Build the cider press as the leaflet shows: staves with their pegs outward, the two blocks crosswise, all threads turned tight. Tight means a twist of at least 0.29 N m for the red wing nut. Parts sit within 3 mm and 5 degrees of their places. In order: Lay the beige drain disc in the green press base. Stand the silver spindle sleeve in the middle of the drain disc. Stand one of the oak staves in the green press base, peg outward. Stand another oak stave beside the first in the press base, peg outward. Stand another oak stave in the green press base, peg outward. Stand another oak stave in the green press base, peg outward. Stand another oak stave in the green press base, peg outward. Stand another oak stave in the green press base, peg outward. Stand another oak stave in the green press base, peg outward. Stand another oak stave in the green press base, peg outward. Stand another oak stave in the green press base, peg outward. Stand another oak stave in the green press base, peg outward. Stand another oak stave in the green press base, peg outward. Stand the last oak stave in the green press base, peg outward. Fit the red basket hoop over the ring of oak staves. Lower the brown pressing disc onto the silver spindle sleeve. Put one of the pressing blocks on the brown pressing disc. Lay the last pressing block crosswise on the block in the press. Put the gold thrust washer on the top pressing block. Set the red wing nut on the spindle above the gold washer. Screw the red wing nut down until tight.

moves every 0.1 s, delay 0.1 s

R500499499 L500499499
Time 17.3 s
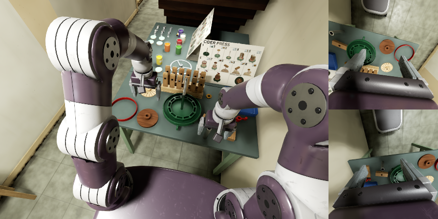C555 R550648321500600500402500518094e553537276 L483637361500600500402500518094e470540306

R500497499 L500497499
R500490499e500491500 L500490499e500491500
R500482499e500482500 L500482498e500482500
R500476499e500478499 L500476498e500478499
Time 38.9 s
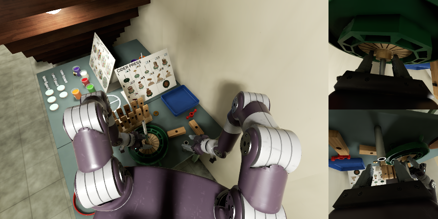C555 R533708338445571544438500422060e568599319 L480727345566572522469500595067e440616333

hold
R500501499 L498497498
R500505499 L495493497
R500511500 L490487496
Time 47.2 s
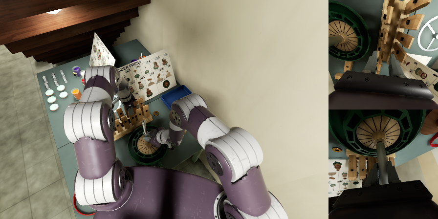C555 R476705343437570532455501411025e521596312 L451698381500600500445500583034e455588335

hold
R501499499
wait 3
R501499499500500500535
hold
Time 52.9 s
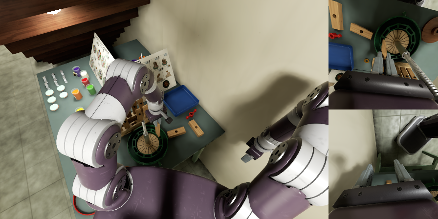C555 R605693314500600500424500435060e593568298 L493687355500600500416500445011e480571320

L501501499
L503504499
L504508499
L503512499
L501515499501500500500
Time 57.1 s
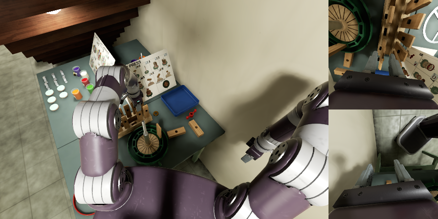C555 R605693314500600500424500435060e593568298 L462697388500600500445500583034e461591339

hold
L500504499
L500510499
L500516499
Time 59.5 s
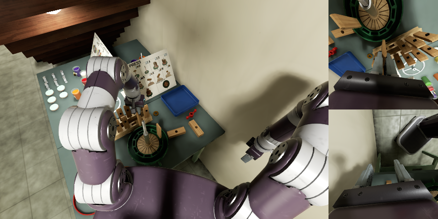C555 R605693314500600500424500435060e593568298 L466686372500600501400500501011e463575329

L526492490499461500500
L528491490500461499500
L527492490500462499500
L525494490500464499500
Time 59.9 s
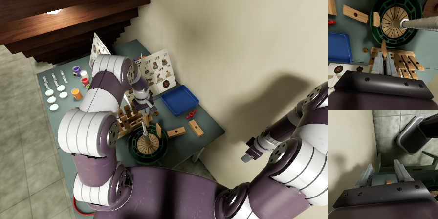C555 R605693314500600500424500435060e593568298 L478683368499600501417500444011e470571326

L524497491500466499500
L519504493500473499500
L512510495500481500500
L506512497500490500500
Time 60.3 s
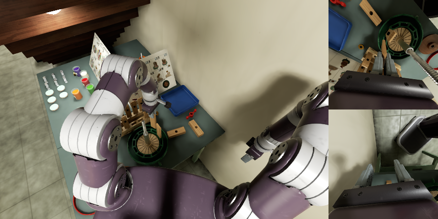C555 R605693314500600500424500435060e593568299 L487683365500600501450500413011e476570324

L502511499
L499506499
hold
hold
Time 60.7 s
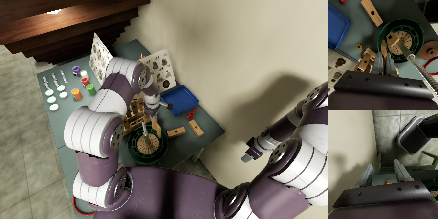C555 R605693314500600500424500435060e593568298 L488688364500600500455500411011e477574325

hold
L499499497
L498500495
L496502494500499500500
L496505493
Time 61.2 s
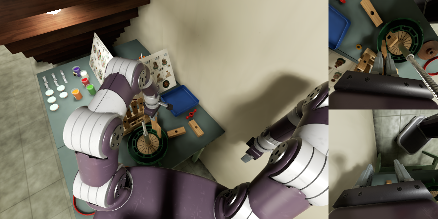C555 R605693314500600500424500435060e593568298 L488688364500600501455500411011e477573325

Re500500501 L497510495e499509499
L498513497e500511503
L499514499e501511506
Re500501501 L499514499e501512505
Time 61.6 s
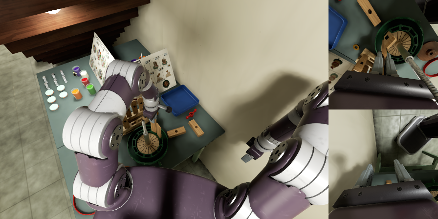C555 R605692314500600500424500435060e593568299 L487691362499600500456500410011e477576325

L499512499
L499507499
hold
hold
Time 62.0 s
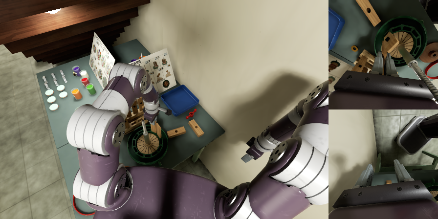C555 R605692314500600500424500435060e593568298 L487697362499600500456500410011e477580327

hold
hold
L500500499500500500517
hold
hold
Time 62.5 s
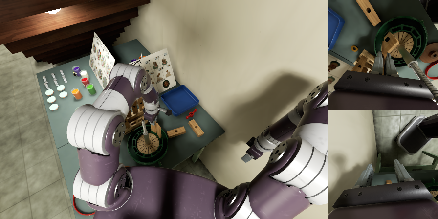C555 R605692314500600500424500435060e593568299 L487697362499600501456500410023e477580327

hold
L499496500
L499490499
L499480499
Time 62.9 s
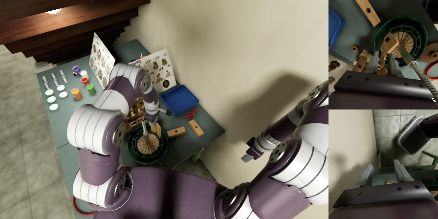C555 R605692314500600500424500435060e593568299 L487696362499600501456500410028e477580327

L499467499
L497460500500498500500
L493461501500496500500
L483472504500490500500
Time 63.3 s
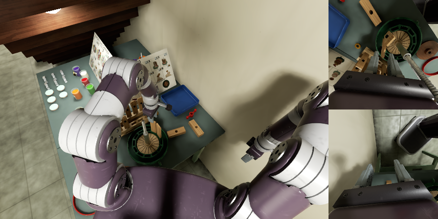C555 R605692314500600500424500435060e593568299 L487684362500600501457501410028e476570322

L471490508499481500500
L460507510499473500506
L451520513500468500500
L447526513500466500500
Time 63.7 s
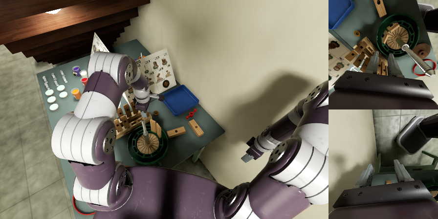C555 R605692314500600500424500435060e593568299 L475678365500600500482500402030e469567322

L447528513500466500500
L449526512500467501500
L453524511501470501500
L463519509501477501500
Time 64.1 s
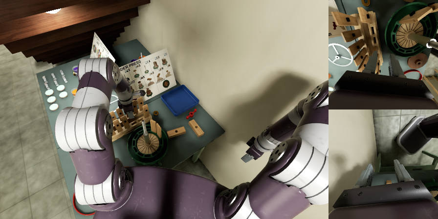C555 R605692314500600500424500435060e594568298 L453690371501600499532499405034e456577330

L475512506501485501500
L487506503501492501500
L495502500
hold
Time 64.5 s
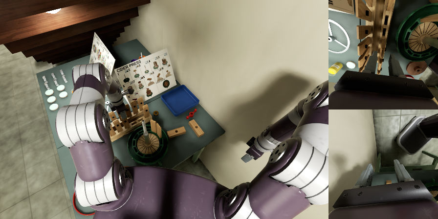C555 R605692314500600500424500435060e594568298 L442696374501600500555499416034e449584332

hold
hold
hold
hold
hold
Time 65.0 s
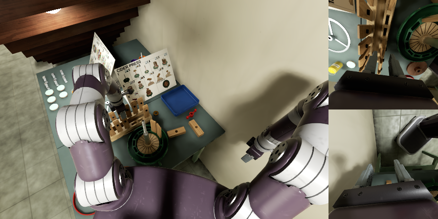C555 R605692314500600500424500435060e594568298 L441697374500600500555500416034e449584333

hold
L500504499
L500509499
L500516499
L499520499
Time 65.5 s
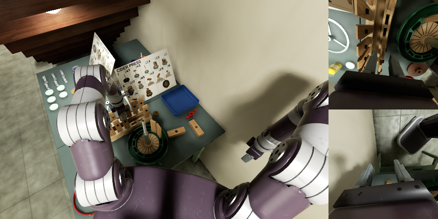C555 R605692314500600500424500435060e594568299 L441700374500600500555500416034e449586333

L499517499
L500510499500500500466
L500504499
hold
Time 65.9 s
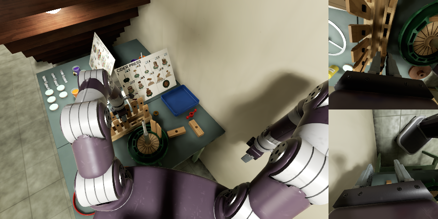C555 R605692314500600500424500435060e594568298 L441706374500600500555500416011e448592335

L500500499
L500499499
L500495499
L500488499
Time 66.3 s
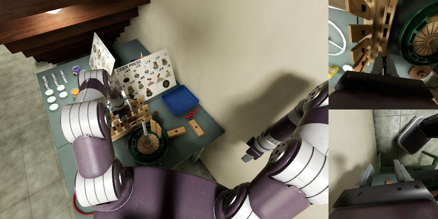C555 R605692314500600500424500435060e594568299 L441706374500600500555500416011e448592335

L500476499
L501467499500502500500
L504467498500511500500
L507471497500521500500
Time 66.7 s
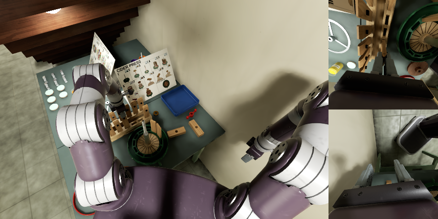C555 R605692314500600500424500435060e594568298 L442695374500600501552501415011e449584333

L511480495499534500500
L515488494499545500500
L517492495500551500500
L518493494500553500500
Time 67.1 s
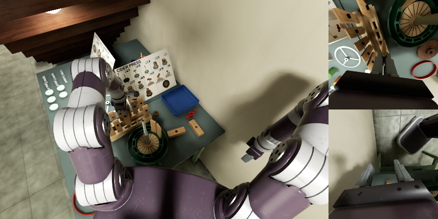C555 R605692314500600500424500435060e594568299 L447688373499600501497501400011e453577329

L518494493499554500500
L518494493499554500500
L518494494500554499500
L518494494500554499500
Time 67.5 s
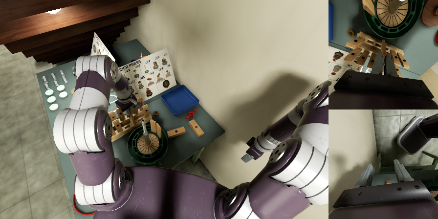C555 R605692314500600500424500435060e594568299 L455685370499600501425500434011e457573328

L518494494500554500500
L518494494500554500500
L517494494499554500500
L517494493499554500500
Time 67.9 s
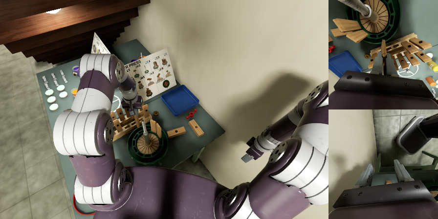C555 R605692314500600500424500435060e594568299 L463683368500600501401500511011e462571326

L518494494500554500500
L518494494500554500500
L517495494500554500500
L516498494500550500500
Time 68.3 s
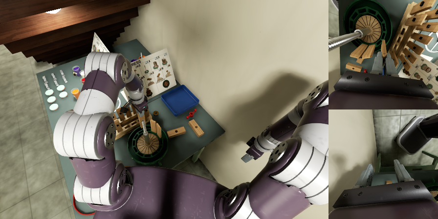C555 R605692314500600500424500435060e594568299 L472681366499600501441499581011e467568324

L513505495500540500500
L509511496500528500500
L504513497500516499500
L501511498500506499500
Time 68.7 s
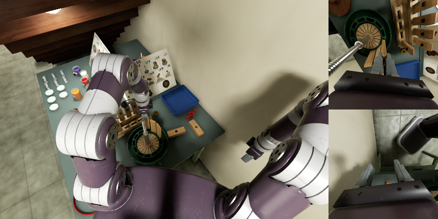C555 R605692314500600500424500435060e593568299 L477684364499600501492499600011e470569324

L499506499
hold
hold
hold
L499502500
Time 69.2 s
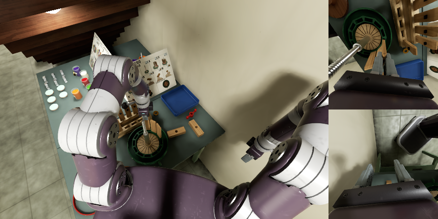C555 R605692314500600500424500435060e594568299 L477687364500600501494499600011e471571325

L498505500
L498509500
L498512500501500499500
L498514499
